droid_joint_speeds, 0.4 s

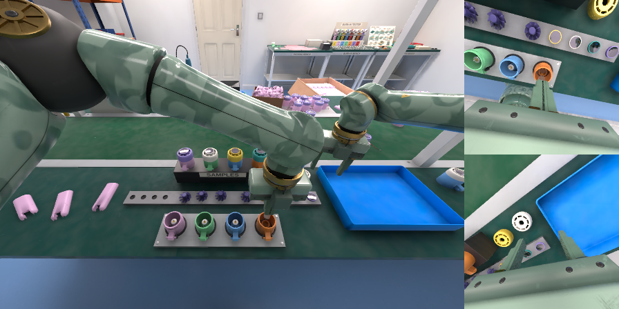R joints 129 50 -119 96 -104 92 -147, 568 -299 94, -1 0 -100, -34 -94 0, 66. L joints 133 -6 -110 96 138 -79 114, 421 -90 106, -1 1 -100, -1 -100 0, 1. Torso joints 167. Base. Head 0 42. Camera 232 -1 455, 74 0 -67, 0 -100 0

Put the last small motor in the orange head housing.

[0.00, 0.00, 0.00, 0.00, 0.00, 0.00, 0.00, 0.40, -0.02, -0.03, -0.01, -0.02, -0.01, 0.01, 0.01, 1.00, 0.000, 0.000, 0.000, 0.000, 0.00, 0.00]
